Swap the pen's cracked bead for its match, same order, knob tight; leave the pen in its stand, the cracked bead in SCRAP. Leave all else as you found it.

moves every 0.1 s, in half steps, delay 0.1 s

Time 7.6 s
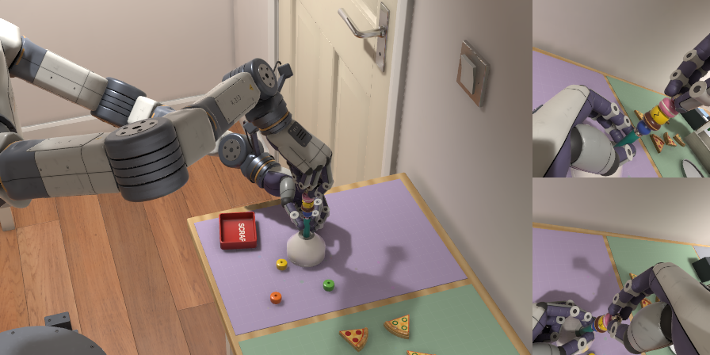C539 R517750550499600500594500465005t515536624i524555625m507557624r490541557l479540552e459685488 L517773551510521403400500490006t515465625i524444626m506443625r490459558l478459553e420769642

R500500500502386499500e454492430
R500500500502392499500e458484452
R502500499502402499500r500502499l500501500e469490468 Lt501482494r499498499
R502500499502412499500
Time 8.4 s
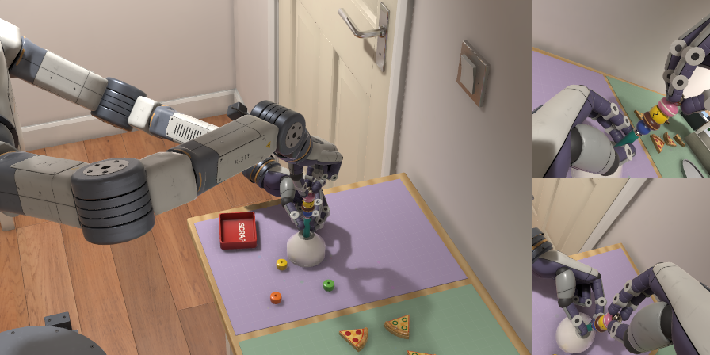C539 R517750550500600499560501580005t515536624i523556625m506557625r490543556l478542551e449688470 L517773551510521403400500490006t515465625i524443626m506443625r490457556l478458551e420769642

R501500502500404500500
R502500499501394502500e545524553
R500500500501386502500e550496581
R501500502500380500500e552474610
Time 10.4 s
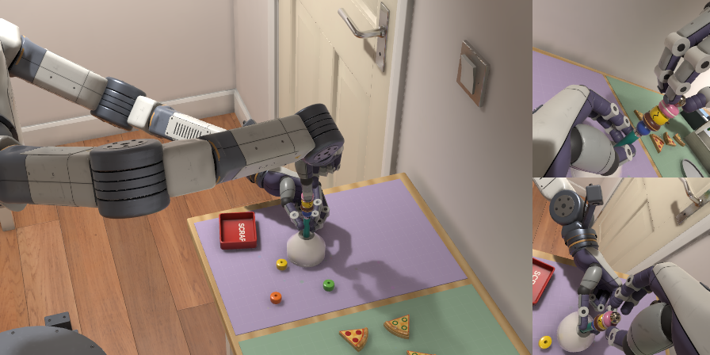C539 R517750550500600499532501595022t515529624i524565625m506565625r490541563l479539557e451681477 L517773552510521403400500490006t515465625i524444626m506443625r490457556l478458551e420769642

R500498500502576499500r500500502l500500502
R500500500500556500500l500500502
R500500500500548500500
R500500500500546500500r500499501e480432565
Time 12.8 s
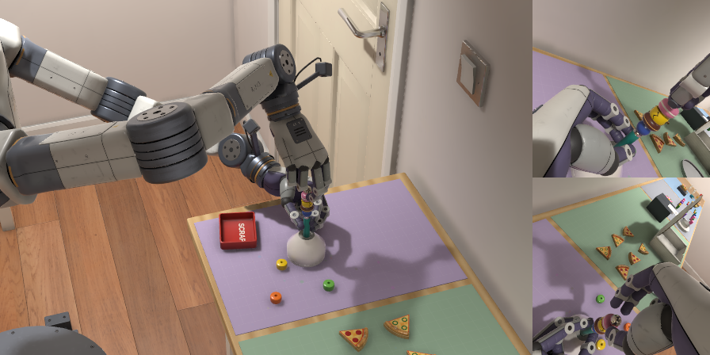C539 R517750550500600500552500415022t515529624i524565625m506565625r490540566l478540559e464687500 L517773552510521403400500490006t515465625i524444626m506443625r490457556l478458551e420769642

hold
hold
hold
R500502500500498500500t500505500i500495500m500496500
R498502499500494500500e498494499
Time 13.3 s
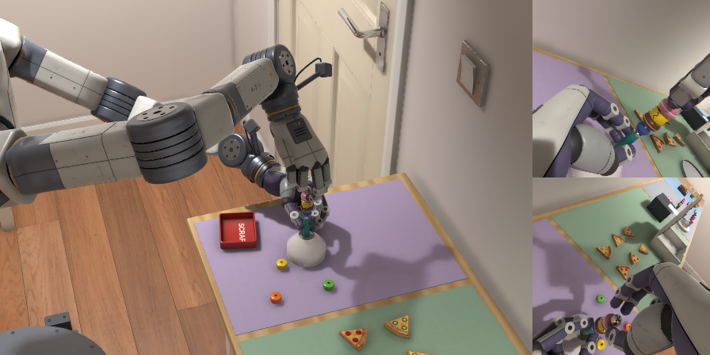C539 R517750550500600500552500415021t515529624i524565625m506565625r490540566l478540559e464687500 L517773552510521403400500490006t515465625i524444626m506443625r490457556l478458551e420769642

R498500499500488500500i500495500m500495500e494488495
R498498501500478500500t500499500i500495500m500495500
R500498500500444500500i500495500m500495500
R501502498500408500500i500494500m500495500
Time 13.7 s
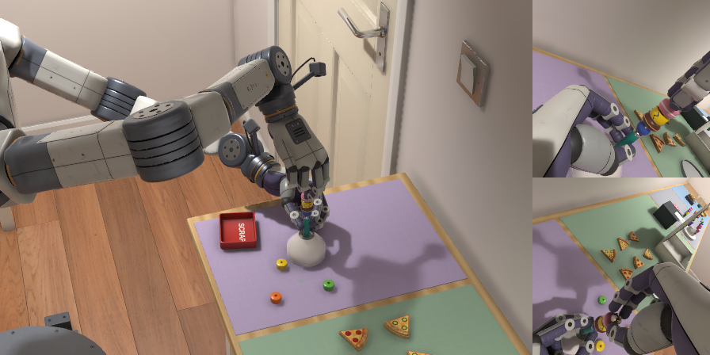C539 R517750550500600500566500425011t515532624i524557626m506558625r490540566l478540559e463685497 L517773552510521403400500490006t515465625i524444626m506443625r490457556l478458551e420768642

R501500498500382500500i500494500m500495500e456490405
R499500498500376500500i499494500m500495500e450494402
R500498500500376500500t500503499i499498499m500500499e449492413
R498500501502380499500t501508498i499497498m500499498r500500499e451490429
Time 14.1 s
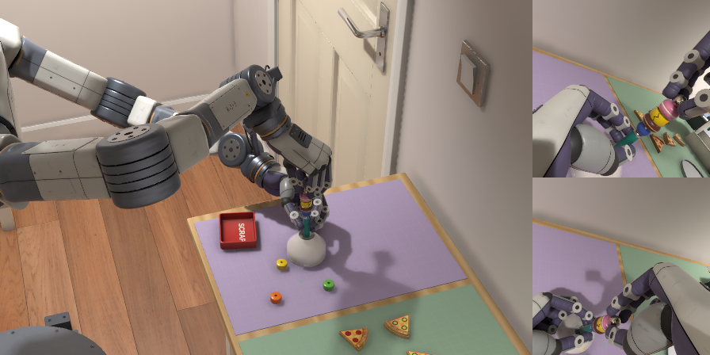C539 R517750550499600500598500482009t515530625i524553627m506553626r490540566l478540559e456684484 L517773552510521403400500490006t515465625i524444626m506443625r490457556l478458551e420769642

R500500500502390499500t501512497i498495497m500498498r500500497l501500497e458480452
R500500500502404499500t501513496i499496497m500496498e471492467
R502500499502414499500t502512497r500500497
R504500499502418499500i499495497r500500497l500500498
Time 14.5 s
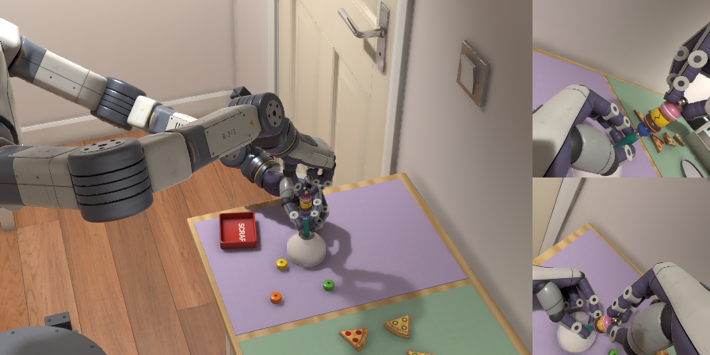C539 R516750550500600499587501550006t514533624i524553626m506554624r490540563l479540557e449682474 L517773552510521403400500490006t515465625i524444626m506443625r490457556l478458551e420768642

R504500499502418499500l500500498
R502500499502416499500t501509497i498493497r500500497l500501498
R502500499500410500500
R502500499500402500500r500501497l500501498
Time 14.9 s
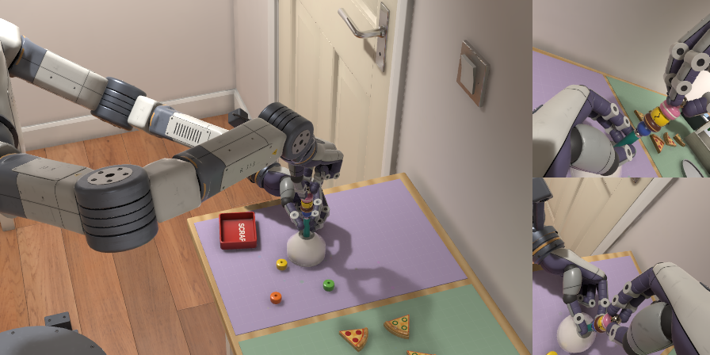C539 R517750550500600500549500587006t516533624i524554626m506554624r490540560l479540554e450691470 L517773552510521403400500490006t515465625i524444626m506443625r490457556l478458551e420768642

R502500499500392500500e546522555
R501500502500386500500e550494583
R501500502500382500500t500509498r500501498l500501498e553472612
R501502502500378500500e551468635
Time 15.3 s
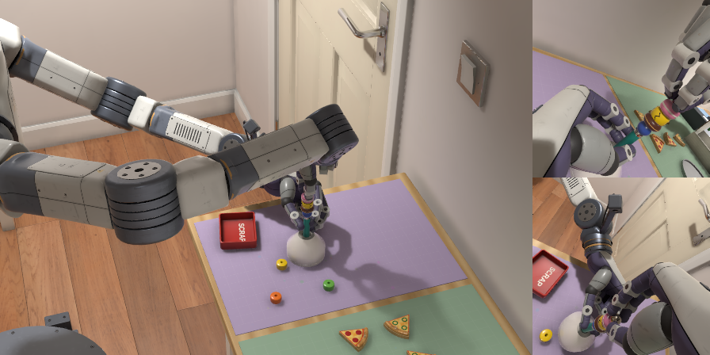C539 R517751550500600499472501596006t516533624i524554626m506554624r490541558l478541552e460694484 L517773551510521403400500490006t515465625i524444626m506443625r490457556l478458551e420768642

R500500500502396499500e539474622
R498498501500438500500m500497499r499501499
R498500499500476500500
R499500496
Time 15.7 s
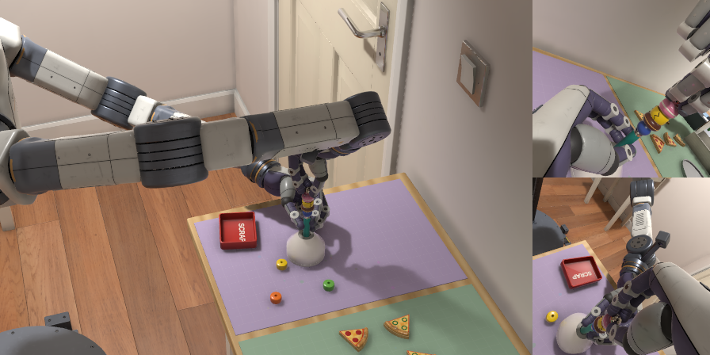C539 R517750550500600500432500573006t515533624i524554625m506554625r490542556l478542551e465691499 L517773552510521403400500490006t515465625i524444626m506443625r490457556l478458551e420768642

hold
hold
hold
R501500502498506501500t500505499i499496499m500498499
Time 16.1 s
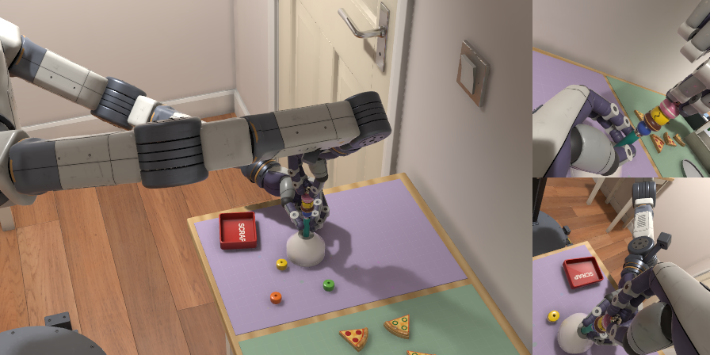C539 R517750550500600500431500573006t515533624i524554625m506554625r490542556l478542551e465691499 L517773552510521403400500490006t515465625i524444626m506443625r490457556l478458551e420768642

R502502501498518501500t500501500i500499500m500499500
R502502499500554500500t500498500i500502500m500502500e481502439
R501502498500594500500t500496500i500504500m500504500
R501500496500620500500t500494500i500511500m500510500r500499502l500499501
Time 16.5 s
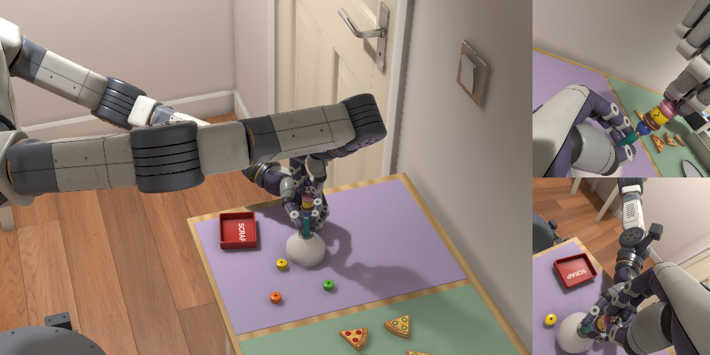C539 R517751550500600499448500585009t515531624i525556626m506556625r490542556l478542551e464690496 L517773552510521403400500490006t515465625i524444626m506443625r490457556l478458551e420768642

R499498498502626499500i500511499m500510500r500499504l501498503
R499498502501624498500t500499500i499506499m500506500l501498506
R499498504501620498500t500502500i499501500r500499507l500500504
R501498502502596499500r500499505l500499503
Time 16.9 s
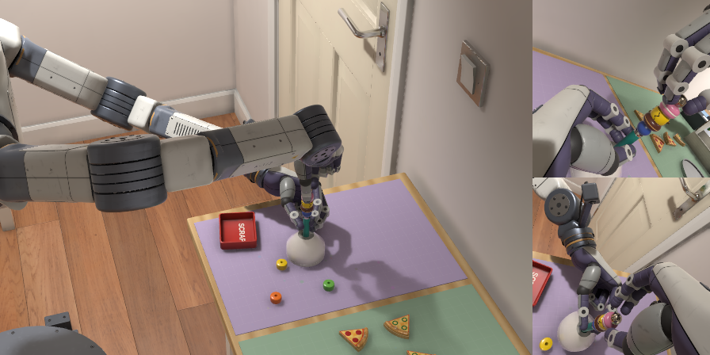C539 R517751550500600499535501594023t515528624i524565625m506565625r490541561l478540556e450679478 L517773552510521403400500490006t515465625i524444626m506443625r490457556l478458551e420768642

R500498500502570499500r500499505l500500502
R500500500500552500500r500500502
R500500500499548498500l501500502
R500500500500546500500r500500501e479436563
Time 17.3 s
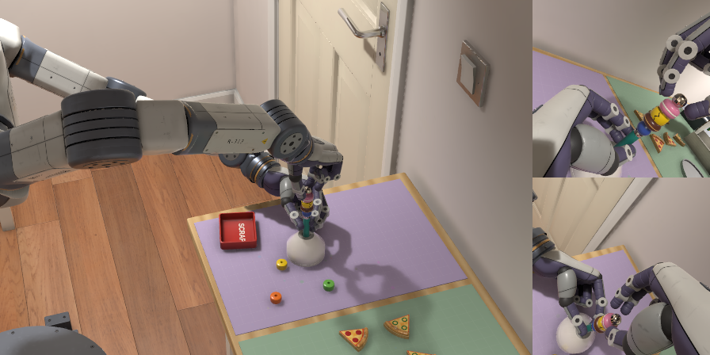C539 R517750550500600500566500575021t515529624i524565625m506565625r490540565l478540558e446669483 L517773552510521403400500490006t515465625i524444626m506443625r490457556l478458551e420768642

R500500500500546500500e485460540
R500502500498546501500e494486516
R500500500500546500500e499498502
R500500500500548500500e503500503
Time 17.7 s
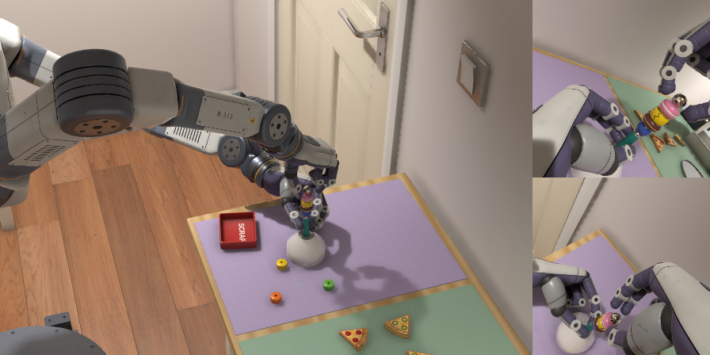C539 R517750550500600500587500549021t515529624i524565625m506565625r490540566l479539559e443660491 L517773552510521403400500490006t515465625i524444626m506443625r490457556l478458551e420768642

R500500500500548500500e506502505
R502500501500552500500e511506507
R502500501500570500500e518514511
R502500499500592500500e532528517
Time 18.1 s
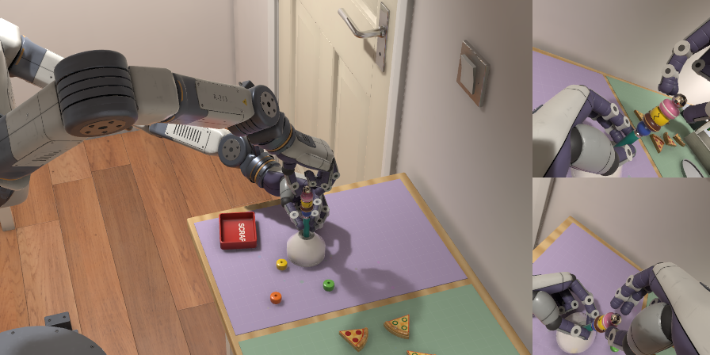C539 R517750550500600500598500522021t515529624i524565625m506565625r490540566l479539559e444661491 L517773552510521403400500490006t515465625i524444626m506443625r490457556l478458551e420768642

R502500499500610500500e551548524
R502500501500620500500e568570530
R501502502500622500500e577592535
R501502502500620500500e580616536
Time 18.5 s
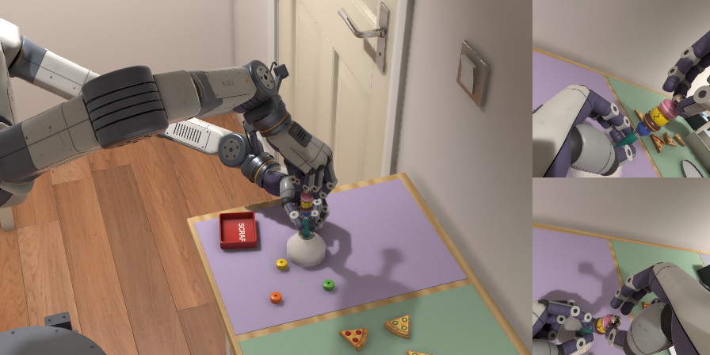C539 R517750550500600500588500453021t515529624i524565625m506565625r490540566l479539559e452668495 L517773552510521403400500490006t515465625i524444626m506443625r490457556l478458551e420768642

R500502500500596500500e565612528
R499504498501554502500
hold
hold
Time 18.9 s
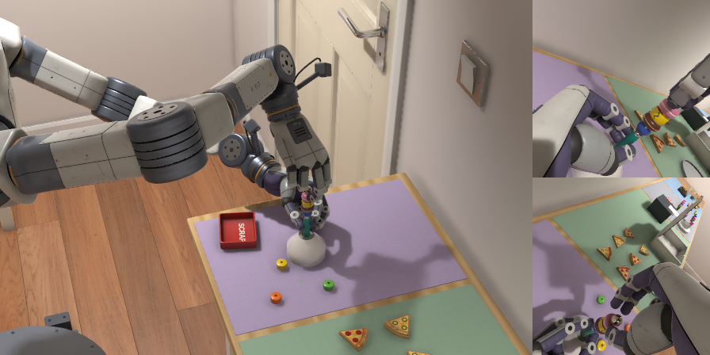C539 R517750550501600500552500415021t515529624i524565625m506565625r490540566l479539559e464687500 L517773552510521403400500490006t515465625i524444626m506443625r490457556l478458551e420768642

hold
R499502498498496501500t500505500i500495500m500496500
R499502498498494501500e495490497
R499500496500488500500t500505500i500495500m500496500e492484494
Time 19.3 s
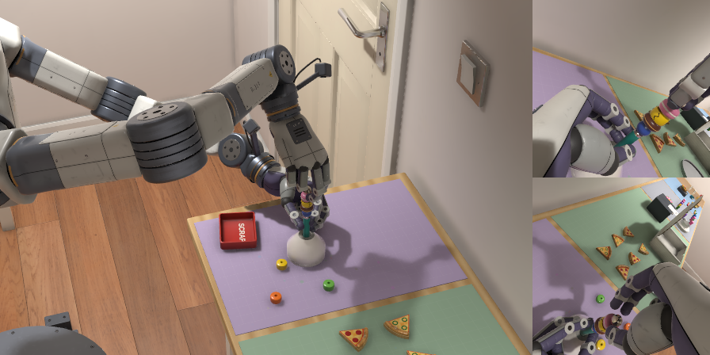C539 R517750550500600500553500415017t515531624i524562626m506563625r490540566l479539559e464687500 L517773552510521403400500490006t515465625i524444626m506443625r490457556l478458551e420768642

R499500498500478500500t500499500i500494500m500496500
R499500498500444500500i500495500m500496500
R502500499501408502500i500494500m500496501
R501498498501382502500i500494500m500496501e457498400
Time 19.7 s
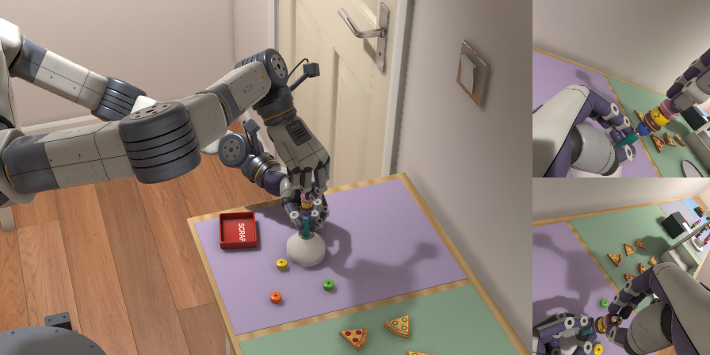C539 R517750550500600500572500430011t515531625i524556626m506558625r490540566l479539559e462685497 L517773552510521403400500490006t515465625i524444626m506443625r490457556l478458551e420768642

R499500498500374500500i500499500m500495500e451498400
R498500501502372499500m500494499e447498407
R499500502502378499500t500506499i499496499m500498499r500500499e452498425
R500500500502388499500t501511497i498492497m500499498r500500497l500500499e458492446
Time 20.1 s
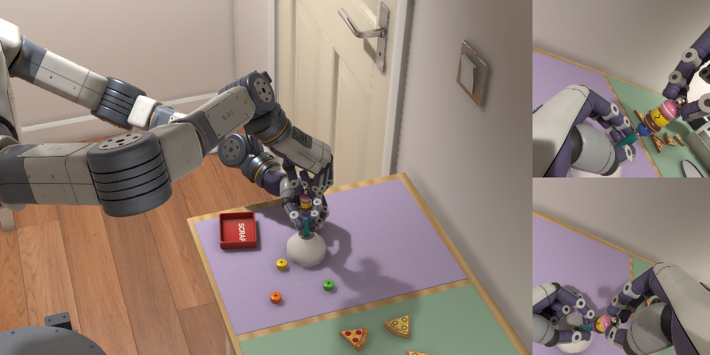C539 R517750550499600499600501504009t515530625i524555626m506553626r490540566l479539559e454684479 L517773552510521403400500490006t515465625i524444626m506443625r490457556l478458551e420768642

R502500499502402499500t501514496i498490496m500498498l500500497
R502500499502410499500m500497498r500500497
R502498499502414499500t502511497r500500497l501501498
R502498499502414499500r500500497l501501498
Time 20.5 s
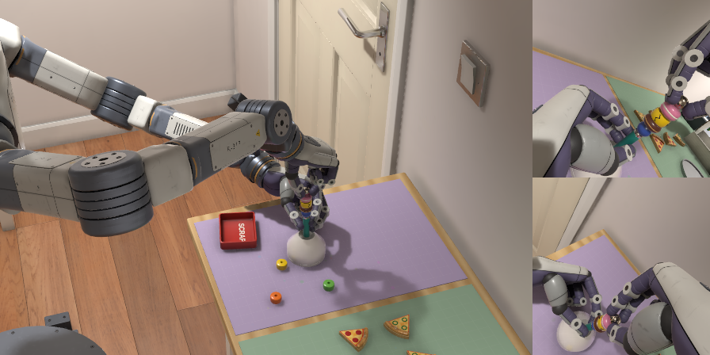C539 R517751550500600499578501563006t514533624i525554626m506553624r490540563l479540556e449686471 L517773552510521403400500490006t515465625i524444626m506443625r490457556l478458551e420768642

R502498499502412499500i497491497r500500497l501501498
R502500499502406499500
R502500499500400500500r500501497l500500498e538532536
R500500500500392500500
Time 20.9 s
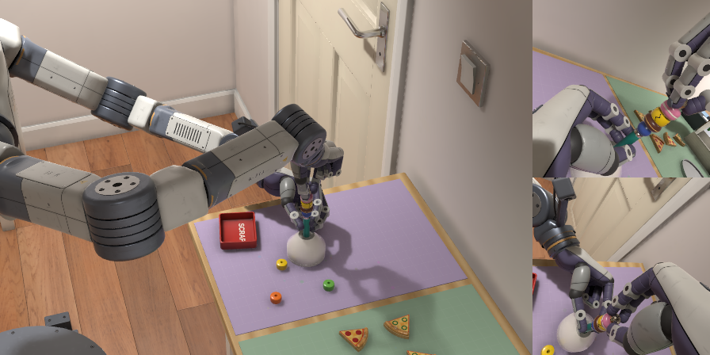C539 R517751550500600500522500598006t515533624i524554626m506553624r490540559l479541554e454696472 L517773551510521403400500490006t515465625i524444626m506443625r490457556l478458551e420768642

R501500502500384500500i497489496r500501497l500500498e551482593
R501502502500380500500e553468620
R500500500500378500500e549462642
R500498500500408500500m500498500r500501499l500501499e534476613
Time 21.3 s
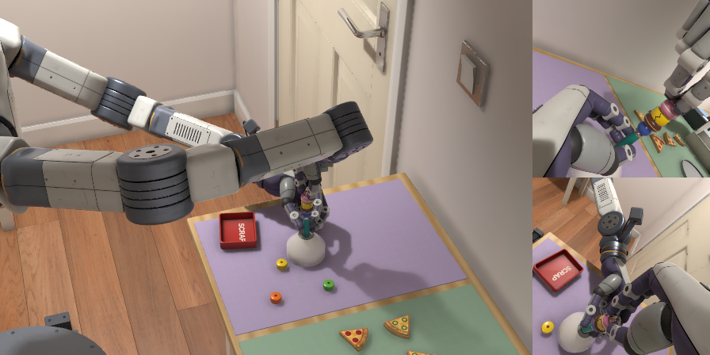C539 R517751550500600500457500590006t515533624i524554626m506553624r490541557l479541552e461694485 L517773551510521403400500490006t515465625i524444626m506443625r490457556l478458551e420768642

R500498500500452500500
hold
Rt503511497r499502499 Lt500481493m500506497
hold
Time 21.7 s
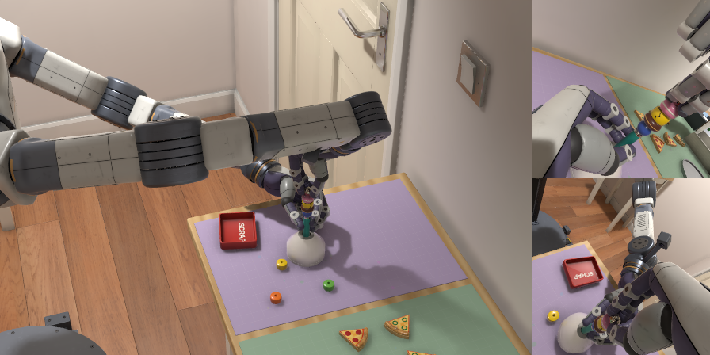C539 R517750550500600500431500573006t514533624i524554626m506553625r490542556l478542551e465691500 L517773551510521403400500490006t515465625i524444626m506443625r490457556l478458551e420768642

Rt503508498i498491497m500499500
Rt502507498i498492497
R499500498500504500500t501503500i499496499m500499500
R502500499500510500500t499500500i499500500m500501500
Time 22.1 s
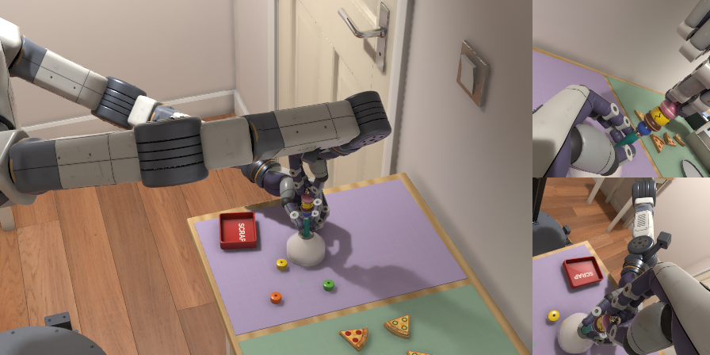C539 R517750550500600500432500573007t515532624i524554626m506554625r490543556l478542551e465691500 L517773551510521403400500490006t515465625i524444626m506443625r490457556l478458551e420768642

R502502499500542500500t500498500i500503500m500503500e487504452
R502502499498582501500t500496500i500505500m500505500
R501500498500614500500t501492500i500512500m500511500r500498502l500499501
R499498498502626499500t500496500i499511499m500511500r500499503l500500503
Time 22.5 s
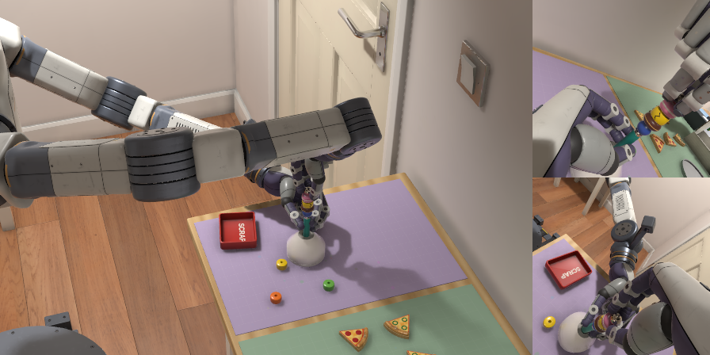C539 R517751550500600499469501595017t515528625i524561627m506560625r490543556l478542551e460689487 L517773552510521403400500490006t515465625i524444626m506443625r490457556l478458551e420768642

R498498501502626499500t500501500i499505499m500506500r500498507l500499503
R499498502502624499500m500501500r500499505l501498506
R501498502501604498500r500500502
R501498502501578498500i500499500r500500502l500500503
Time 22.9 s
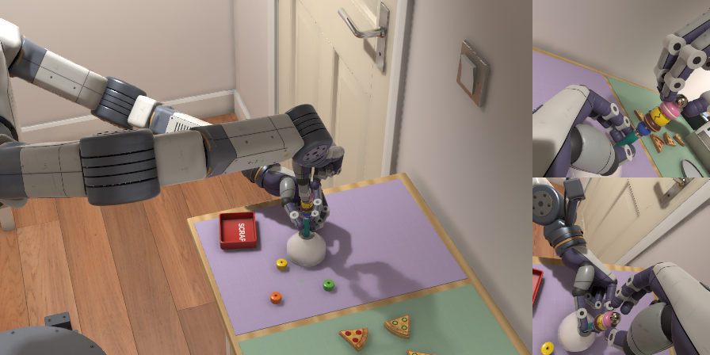C539 R517751550499600499539501592023t515528625i523566626m506566625r490541562l478540556e451680478 L517773552510521403400500490006t514465625i524444626m506443625r490457556l478458551e420768642

R501500502500556500500r500500502l500500502
R500500500500548500500
R500500500500546500500r500500502e479436561
R499500498500546500500r500500502e484456544
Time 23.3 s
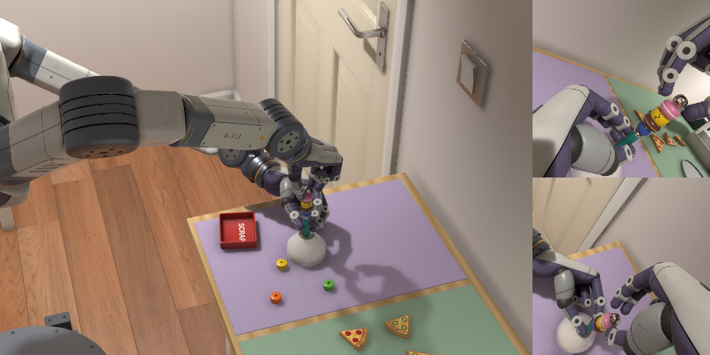C539 R517750550500600500571500571022t515529625i523565626m506565625r490541564l478539559e445666485 L517773552510521403400500490006t514465625i524444626m506443625r490457556l478458551e420768642

R500500500500546500500e492480521
R500500500500546500500e497496505
R501500502500546500500e501500504
R502500499500546500500e506502505
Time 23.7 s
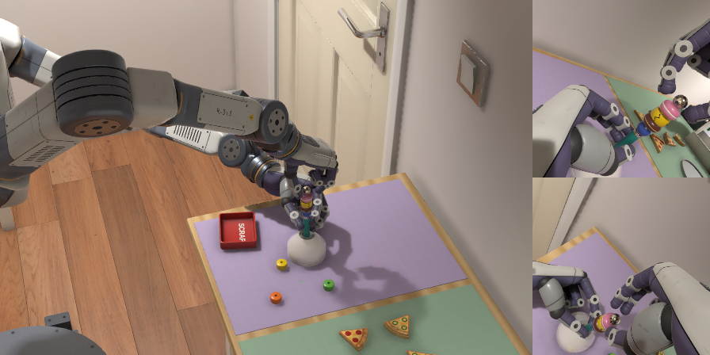C539 R517750550500600500588500547022t515529625i523565626m506565625r490541566l478539559e443660491 L517773552510521403400500490006t514465625i524444626m506443625r490457556l478458551e420768642

R502500501500548500500e508504506
R502502499500564500500e516512510
R500500500500586500500e528524517
R502500501500606500500e546540522 Lt502482494m500508497
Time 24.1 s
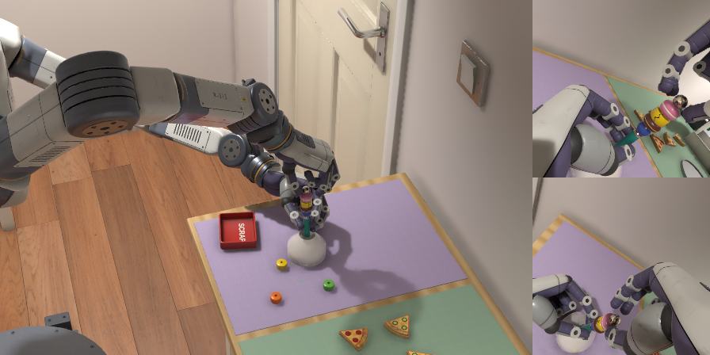C539 R517751550500600500599500513022t515529625i523565626m506565625r490541566l478539559e444661491 L517773552510521403400500490006t514465625i524444626m506443625r490457556l478458551e420768642

R502498501500618500500e563562529
R502502501500622500500e575586534
R500502500500622500500e580610536
R500502500500606500500e572616532
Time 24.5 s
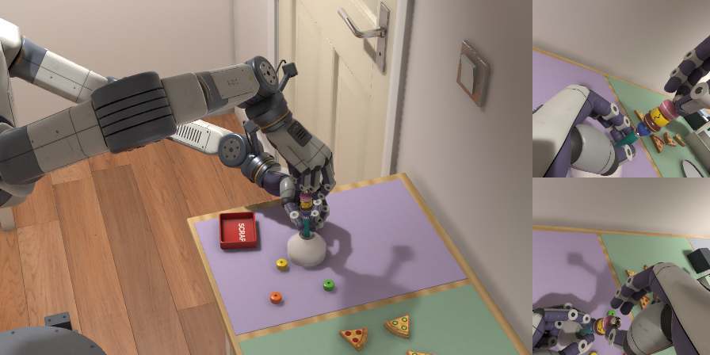C539 R517750550501600500581500441022t515529625i523565626m506565625r490541566l478539559e455671496 L517773552510521403400500490006t515465625i524444626m506443625r490457556l478458551e420768642

R498504499501568502500e546582520
hold
R498502499
hold
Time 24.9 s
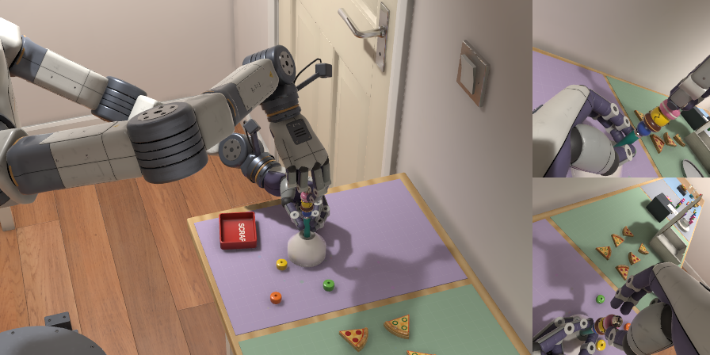C539 R517750550501600500552500415022t515529625i523565626m506565625r490541566l478539559e464687500 L517773552510521403400500490006t515465625i524444626m506443625r490457556l478458551e420768642

Rt500503500i500496500m500498500
R500500500498498501500t500506500i500494500m500495500
R498500499500496500500i500493500m500495500
R498500499500490500500t500501500i500493500m500495500e493486496
